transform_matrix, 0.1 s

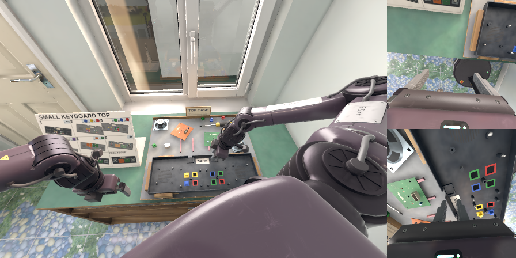R 359 -322 88, 21 17 -96, -71 70 -3, 24. L 404 123 174, 0 0 -100, -50 -86 0, 110. Base. Head -33 51. Camera 118 -43 732, 52 -34 -78, -55 -84 0
right matrix: -0.672 -0.710 0.211 0.359 -0.689 0.704 0.174 -0.322 -0.272 -0.029 -0.962 0.088; gripper: 0.024
left matrix: 0.865 -0.502 -0.002 0.404 -0.502 -0.865 0.000 0.123 -0.002 0.002 -1.000 0.174; gripper: 0.110
base: 0.000 0.000 0.000
head: -0.580 0.891

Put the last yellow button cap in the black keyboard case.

right matrix: -0.718 -0.652 0.242 0.367 -0.630 0.758 0.169 -0.372 -0.294 -0.031 -0.955 0.088
left matrix: 0.865 -0.502 -0.002 0.404 -0.502 -0.865 0.000 0.123 -0.002 0.001 -1.000 0.174
